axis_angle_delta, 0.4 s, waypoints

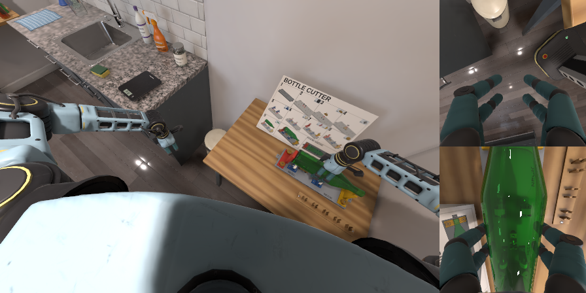R 414 -397 87, -1 -1 -100, -91 41 0, 65, tips 19 -39 130, 19 42 131, -19 42 131, -19 -40 131. L 384 325 72, 0 0 -100, -71 -71 -1, 33, tips 19 25 131, 19 -25 131, -19 -25 131, -19 25 131. Base. Camera 115 13 744, 43 10 -90, 22 -98 0

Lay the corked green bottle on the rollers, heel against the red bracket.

right position: 0.2 0.3 -0.2; rotation: 0.12 -0.96 0.25 0.1; gripper: 5.0; thumb: 0.0 2.6 -0.6; index: 0.0 -3.9 -1.0; middle: 0.0 -4.0 -1.0; ring: 0.0 3.7 -1.0
left position: 0.0 0.0 0.0; index: 0.0 0.0 0.0; middle: 0.0 0.0 -0.1; ring: 0.0 0.0 0.0
base: 0.0 0.0 0.0
